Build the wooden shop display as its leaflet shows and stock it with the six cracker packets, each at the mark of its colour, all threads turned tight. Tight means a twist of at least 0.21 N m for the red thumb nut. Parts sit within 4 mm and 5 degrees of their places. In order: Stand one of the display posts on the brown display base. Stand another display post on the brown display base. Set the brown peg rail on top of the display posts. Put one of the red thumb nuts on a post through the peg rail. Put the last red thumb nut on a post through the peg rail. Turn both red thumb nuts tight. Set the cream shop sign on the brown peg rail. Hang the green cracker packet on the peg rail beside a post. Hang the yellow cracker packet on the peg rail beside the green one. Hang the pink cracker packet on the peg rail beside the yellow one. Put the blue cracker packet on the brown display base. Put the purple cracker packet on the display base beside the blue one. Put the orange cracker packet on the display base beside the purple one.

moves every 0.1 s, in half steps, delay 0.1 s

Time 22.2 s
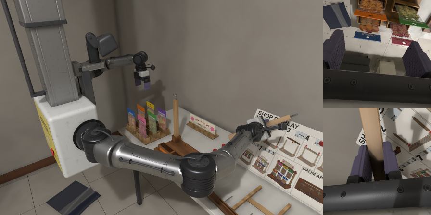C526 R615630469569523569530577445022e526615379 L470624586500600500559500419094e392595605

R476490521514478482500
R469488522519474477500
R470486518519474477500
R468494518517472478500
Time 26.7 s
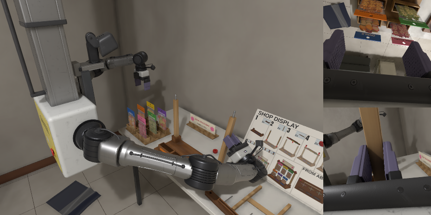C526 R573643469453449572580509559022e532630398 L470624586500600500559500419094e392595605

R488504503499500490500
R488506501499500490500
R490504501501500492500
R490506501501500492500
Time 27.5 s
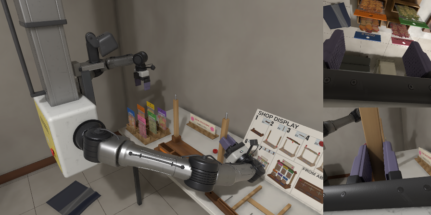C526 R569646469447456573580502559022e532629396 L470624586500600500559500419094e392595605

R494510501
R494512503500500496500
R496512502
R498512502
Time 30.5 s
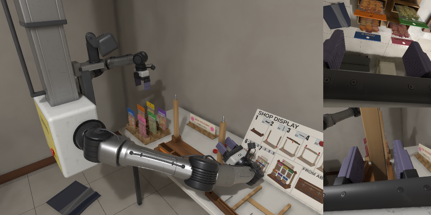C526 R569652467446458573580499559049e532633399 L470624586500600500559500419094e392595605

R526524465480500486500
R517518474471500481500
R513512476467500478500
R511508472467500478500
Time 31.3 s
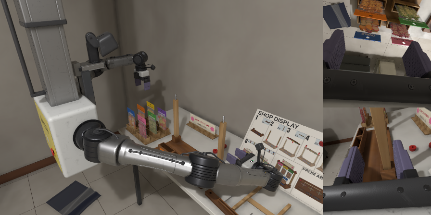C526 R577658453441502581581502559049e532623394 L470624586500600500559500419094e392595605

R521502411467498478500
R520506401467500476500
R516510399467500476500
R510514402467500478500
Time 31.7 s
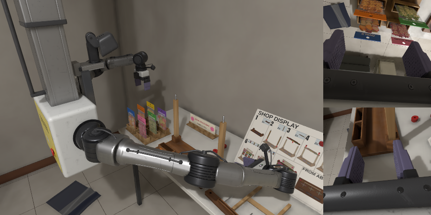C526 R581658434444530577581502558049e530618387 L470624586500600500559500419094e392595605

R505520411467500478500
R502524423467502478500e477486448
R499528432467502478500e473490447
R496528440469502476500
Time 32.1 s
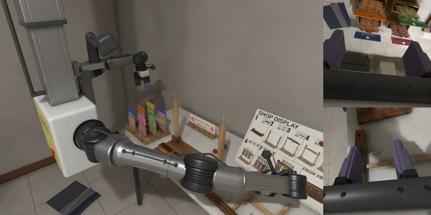C526 R582663417451555568582503557049e525615377 L470624586500600500559500419094e392595605

R495528448469502476500
R494532454467502478500
R493532457467502478500
R491532461467502478500
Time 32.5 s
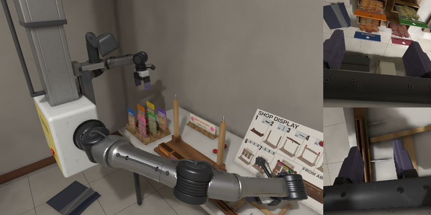C526 R581668407461574555583503555049e521613370 L470624586500600500559500419094e392595605

R491530463467502478500
R492530467467502478500
R490530469469500476500
R489532473469500476500
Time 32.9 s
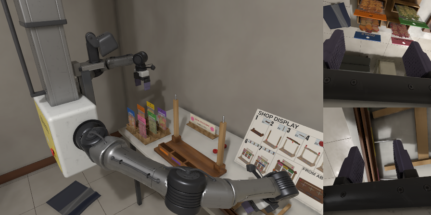C526 R579674399474589536584502554049e515613361 L470624586500600500559500419094e392595605

R489532473467502478500
R491530475467502480500
R491528477469502480500
R492522483476502483500
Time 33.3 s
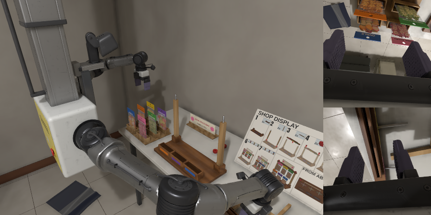C526 R577681393491599512585501553049e508615354 L470624586500600500559500419094e392595605

R493516489482500488500
R497508492489500491500
R500504496
R500502498498500498500
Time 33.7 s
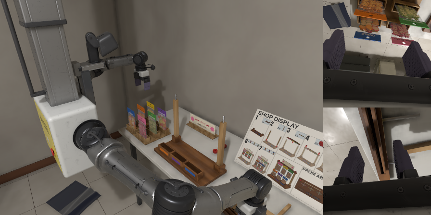C526 R575684391500600501585500552049e506616353 L470624586500600500559500419094e392595605

hold
hold
hold
R500522500
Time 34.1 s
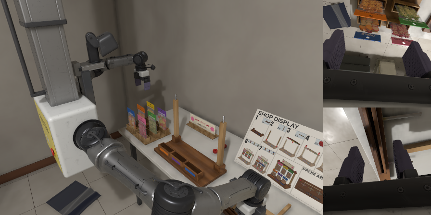C526 R575685391500600500585500552049e506616353 L470624586500600500559500419094e392595605

R500544498500502500500
R498552498
R498542500
R500530500
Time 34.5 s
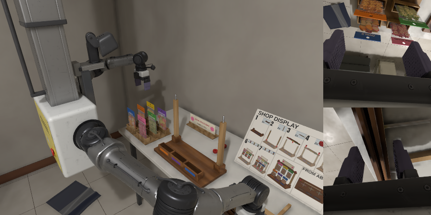C526 R575694391500600500586500551049e508617355 L470624586500600500559500419094e392595605

R500520500
R500510500
hold
hold
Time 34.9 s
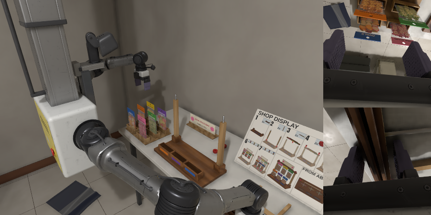C526 R575696391500600500586500551049e509617356 L470624586500600500559500419094e392595605

R500500500500500500469
hold
hold
hold
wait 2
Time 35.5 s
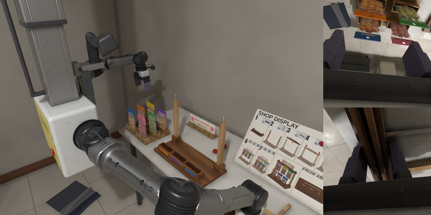C526 R575696391500600500586500551030e509617356 L470624586500600500559500419094e392595605

hold
hold
R502494500
R502470500
R505440505500504500500
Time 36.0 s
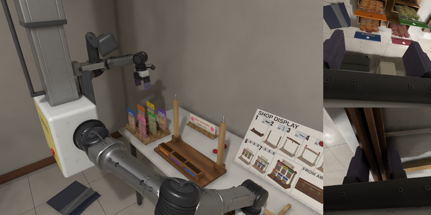C526 R575694391500600500586500552030e509617355 L470624586500600500559500419094e392595605

R519418522500516500500
R535412538500528500500
R545410551502536500500
R543412557502540500500
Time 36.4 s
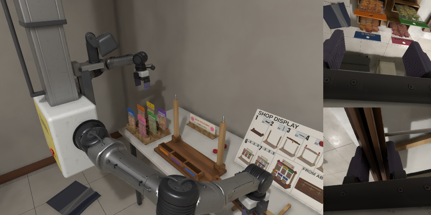C526 R580679396500600500592500539030e510615356 L470624585500600500559500419094e392595605

R539414558502540502500
R535414556502540500500
R533414556502538500500
R530416559502540500500
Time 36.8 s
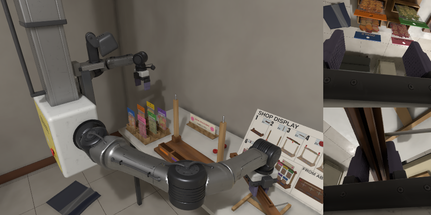C526 R588660409500600501600500508030e518608366 L470624586500600500559500419094e392595605

R526418561502540500500
R524420562500540500500
R520420562500538500500
R516420563502538500500
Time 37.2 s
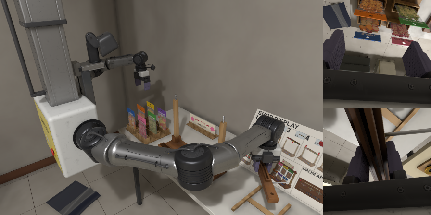C526 R593643421501600502598500480030e524602377 L470624586500600500559500419094e392595605

R510422563502540500500
R506424564502540500500
R502426566502540500500
R499428569502540500500
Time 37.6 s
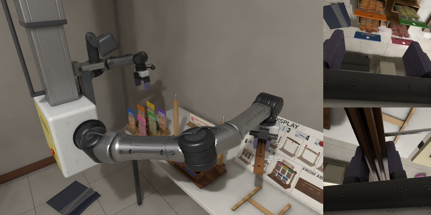C526 R595629433501600503590500456030e527596385 L470624586500600500559500419094e392595605

R493432569500540500500
R488434568502538500500
R484438568502538500500
R482442565502536500500
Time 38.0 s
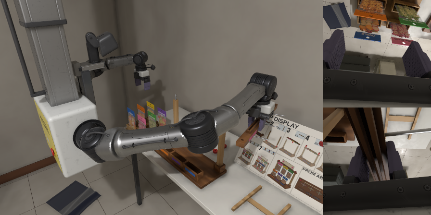C526 R593614448502600503571501430030e529588398 L470624586500600500559500419094e392595605

R487462542500524500500
R496486515
R500498500
hold
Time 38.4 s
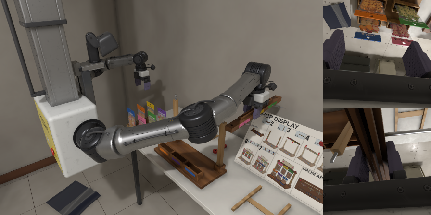C526 R591610454502600503563501423030e529585402 L470624586500600500559500419094e392595605

R499496504500502500500
R487478528500516500500
R474460554502530500500
R465450571502538500500e493464541
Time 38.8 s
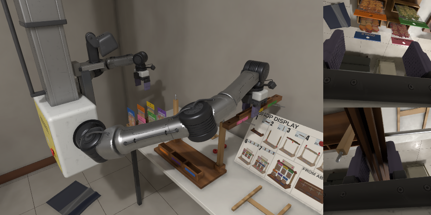C526 R588606459502600503555501416030e529583405 L470624586500600500559500419094e392595605

R461454571500540500500e491464543
R456458570500540500500e491468541
R454464568500538500500e493472539
R450470567502538502500e492474533
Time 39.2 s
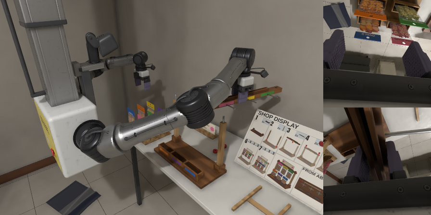C526 R580597473503600502529501404030e527576414 L470624586500600500559500419094e392595605

R446474565502540502500
R442482564500540502500
R439486562500540500500
R441492560500540500500
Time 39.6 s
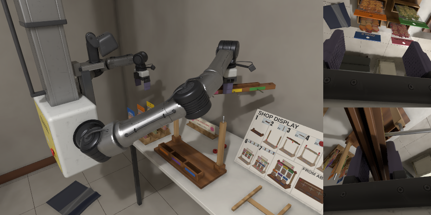C526 R568593487503600502501502400030e525572420 L470624586500600500559500419094e392595605

R441498556500540500500
R440506552500540502500
R441510548500540502500
R445516543500540502500
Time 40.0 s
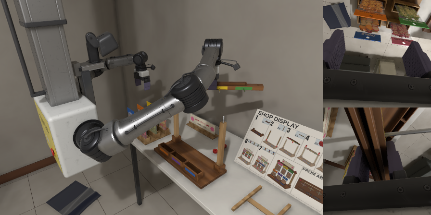C526 R557594496503600501475502403030e524570423 L470624586500600500559500419094e392595605

R447522541500540502500e490486517
R450528537500540502500
R456530532500538502500
R459534525500538502500
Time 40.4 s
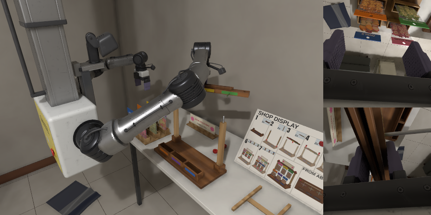C526 R546599504502600501449501414030e523567427 L470624586500600500559500419094e392595605

R464538521500540500500
R472542516498540500500
R477542513498536502500
R485540508500526502500
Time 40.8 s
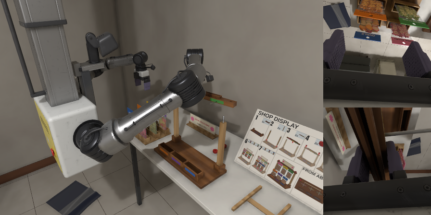C526 R539608509501600500425500434030e523568429 L470624586500600500559500419094e392595605

R491534505500518500500
R498528500
R500518500
R500510500500500500500
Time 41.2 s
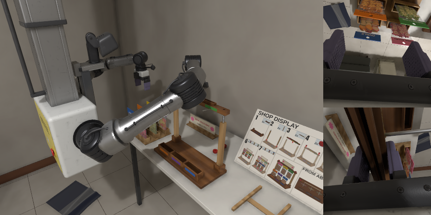C526 R538614509500600500420500440030e524569429 L470624586500600500559500419094e392595605

R500502500
hold
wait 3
R502500500500502500500
R506502497
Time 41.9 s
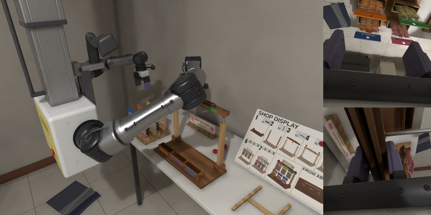C526 R538615509500600500420500440030e524570429 L470624586500600500559500419094e392595605

R506506497
R502506500
R500506500
R500506500
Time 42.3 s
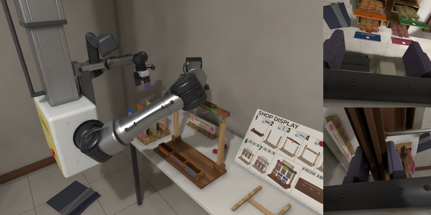C526 R539616509500600500419500441030e524570429 L470624586500600500559500419094e392595605

R500508500
R500510500
R500512500
R500512500
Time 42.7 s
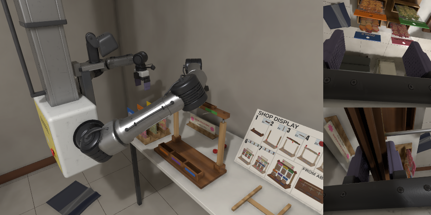C526 R539618509500600500419500441030e525571429 L470624586500600500559500419094e392595605

R500510500
R500510500
R500512500
R500512500
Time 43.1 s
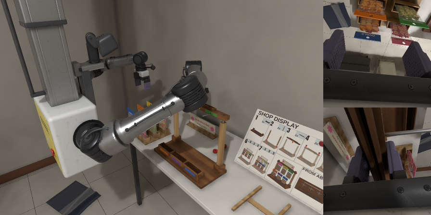C526 R538620509500600500419500441030e525572429 L470624586500600500559500419094e392595605

R500510500
R502510500
R502512500
R500512500
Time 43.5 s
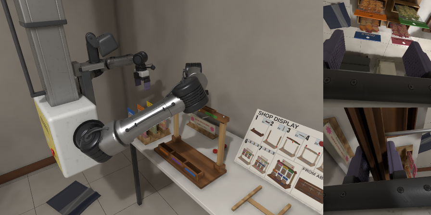C526 R538623509500600500419500441030e526573428 L470624586500600500559500419094e392595605

R500508500
hold
hold
R500502500500500500519
hold
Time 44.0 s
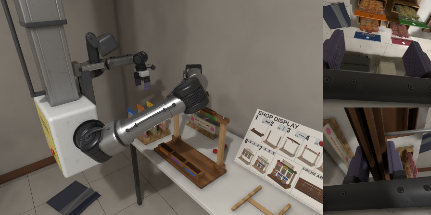C526 R539624509500600500419500441030e526573428 L470624586500600500559500419094e392595605

hold
hold
hold
R500500500
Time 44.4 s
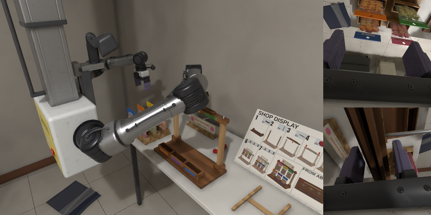C526 R539625509500600500419500441049e526574428 L470624586500600500559500419094e392595605

hold
R500482500 L499482504
R500454500 L495454509
R506428497 L492430515
R513416490500502502500 L490420517e490450487
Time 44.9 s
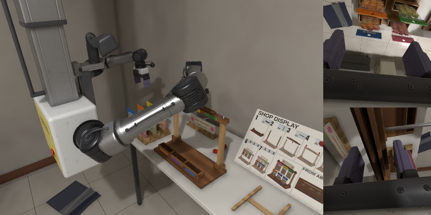C526 R539617509500600500419500441049e525571428 L469616587500600500559500419094e392592605

R528420468 L490428515e490446485
R547434442 L493444511e490454487
R561452422498500500500 L495468507e493470491
R562460416 L498478502e495472491
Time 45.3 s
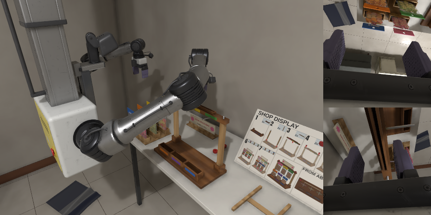C526 R547603499499600500419499442049e523568421 L467604590500600500559500419094e390582602

R551472427 L498488502
R535480443500500498500
R522490465
R513494478
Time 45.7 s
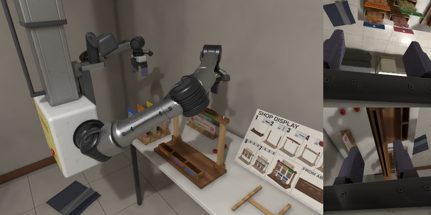C526 R555598486500600500419500441049e523568413 L467603590500600500559500419094e390580601

R509496489
hold
hold
hold
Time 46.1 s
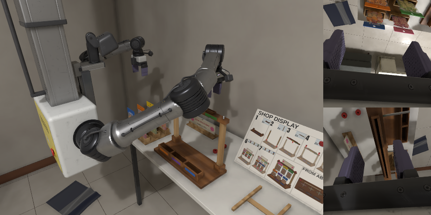C526 R557598485500600499419500441049e523569413 L467603590500600500559500419094e390580601

B500500499
B500500494
B500500485
B500500473
B500500462
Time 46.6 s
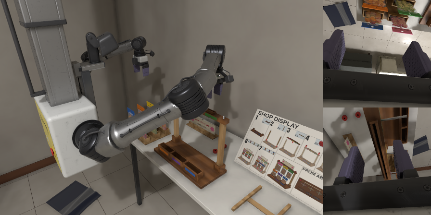C526 R557598479500600499417500445049e521569408 L472603587500600500556500417094e395580602

B500500452
B500500442
B500500435
B500500428
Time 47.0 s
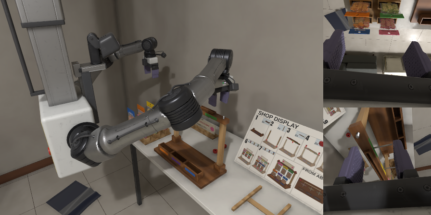C526 R558598458500600500410500456049e515569395 L488603577500600500545500411094e410580601

B500500423
B500500418
B500500416
B500500415
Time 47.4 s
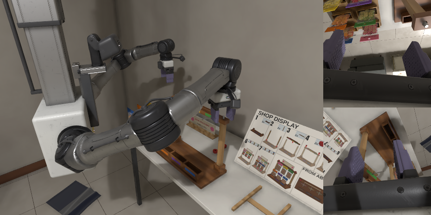C526 R552598418500600500402500480049e492569366 L514603551500600500521500402094e448580593

B500500416
B500500418
B500500422
B500500427
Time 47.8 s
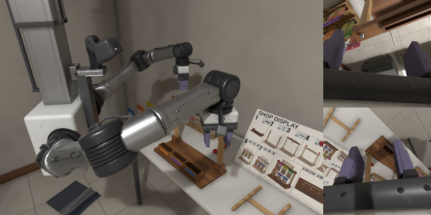C526 R537598384500600500400500503049e467569347 L531603522500600500498500400094e477580578

B500500433
B500500440
B500500449
B500500459
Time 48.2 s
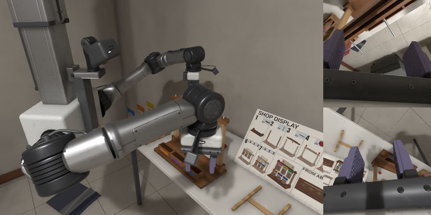C526 R522598361500600500402500521049e446569337 L539603498500600500480500402094e496580563

B500500470
B500500481
hold
hold
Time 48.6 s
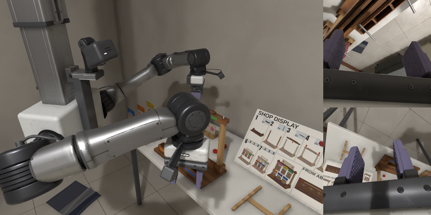C526 R515598354500600500404500527049e438569335 L541603489500600500474500403094e502580557

hold
L527510519500502496460 B500500499
L553522540497504492460
L574536557497506490460
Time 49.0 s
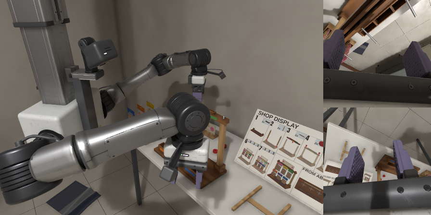C526 R515598354499600500404500527049e438569335 L546605493502600499473500404094e502582558

L581542564496508486500
L581554566496508486460
L577562565496508484460e496534529
L568572562496508484468
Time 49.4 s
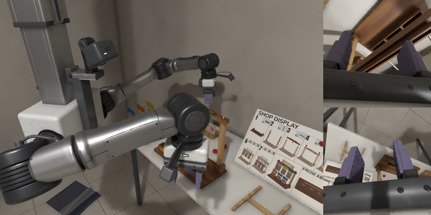C526 R515598354499600500404500527049e438569335 L562615506511599496467500405066e501590564

L560580559496506484500
L549592552496506486500
L540598543494506487500
L533604534494506487500e488546530
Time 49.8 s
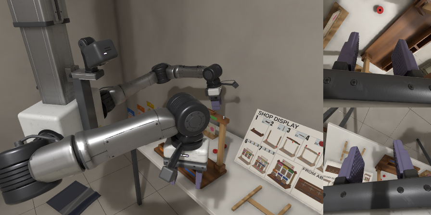C526 R515598354499600500404500527049e438568335 L572631516519598493464500407054e500597569

L526608529494504487500e489544526
L521612520496504486500e492544519
L520614514496502486500e494548515
L519614508494502487500e501546506
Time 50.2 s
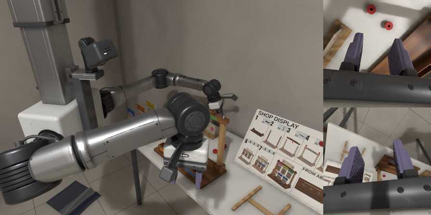C526 R515598354499600500404500527049e438569335 L577653521527596489461500408043e499606574

L521614503495502489500
L524610499495502489500
L526602497495500489500
L522580497497500490500
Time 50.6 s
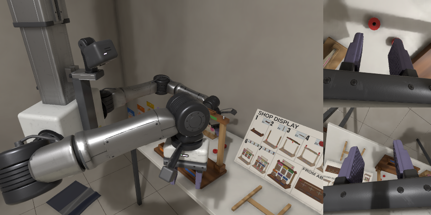C526 R515598354499600500404500527049e438569335 L583678522535592485460500408043e500619573

L516556496497500492500
L512534497
L508520499
L504508500
